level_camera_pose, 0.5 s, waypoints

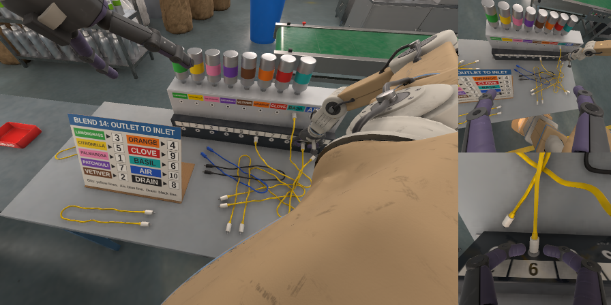R 327 641 529, 5 96 28, -98 0 17, 26, tips 0 -22 130, 0 21 130. L -134 151 288, 33 82 48, 94 -25 -22, 126, tips 0 75 146, 0 -74 147. Base. Head -45 52. Camera 706, 0 79 61, 100 0 0
R582660382505596528402500517026t500500500i500500500 L466538322533582548594475478126t500500500i500500500 B500500500 E500500

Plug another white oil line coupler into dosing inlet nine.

R582664383505596529401500517026t500500501i500499500
